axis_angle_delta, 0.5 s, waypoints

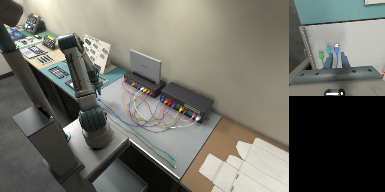R 331 383 56, 0 -1 -100, 100 -1 0, 25. Base. Camera -180 -532 890, 58 49 -66, 64 -77 -1

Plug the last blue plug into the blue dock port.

position: -0.1 0.1 -4.5; rotation: 0.00 0.05 -1.00 0.1
base: 0.0 0.0 0.0
